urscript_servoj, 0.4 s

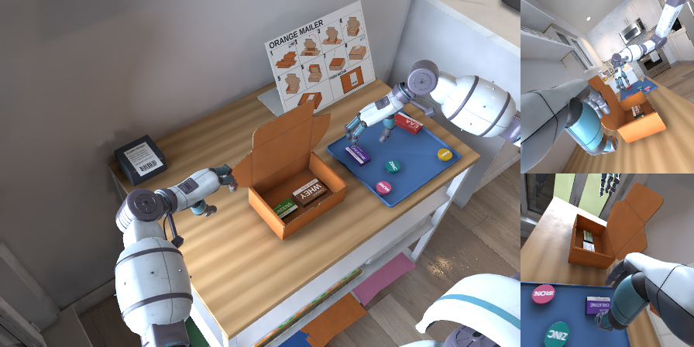R joints 45 49 -26 100 76 -72 -37, 669 -294 908, 2 -1 -100, 49 87 0, 68, tips 21 14 153, 30 102 155, 5 102 154. L joints 57 50 -36 87 120 -68 -71, 705 233 1004, 8 -49 -87, -12 86 -50, 55, tips 21 -21 153, 30 -95 155, 6 -96 154. Torso joints 518. Base. Camera 102 578 1996, 48 -38 -79, -61 -80 1
servoj([0.7793, 0.8511, -0.4512, 1.7433, 1.3293, -1.2537, -0.6438]) # right
rq_move(109) # right
set_thumb([0.021, 0.014, 0.153]) # right
set_index([0.030, 0.102, 0.155]) # right
set_middle([0.005, 0.102, 0.154]) # right
servoj([0.9942, 0.8720, -0.6329, 1.5132, 2.1005, -1.1820, -1.2397]) # left
rq_move(138) # left
set_thumb([0.021, -0.021, 0.153]) # left
set_index([0.030, -0.095, 0.155]) # left
set_middle([0.006, -0.096, 0.154]) # left
set_torso([0.518])
set_base([0.000, 0.000, 0.0000])

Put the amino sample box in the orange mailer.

servoj([0.8873, 0.8822, -0.4542, 1.4090, 1.5837, -1.4920, -1.2797]) # right
set_thumb([0.022, 0.013, 0.153]) # right
servoj([0.9948, 0.8716, -0.6332, 1.5120, 2.1009, -1.1832, -1.2400]) # left
rq_move(137) # left
set_thumb([0.021, -0.020, 0.153]) # left
set_index([0.030, -0.096, 0.155]) # left
set_middle([0.006, -0.096, 0.155]) # left
set_base([0.000, 0.000, -0.0001])
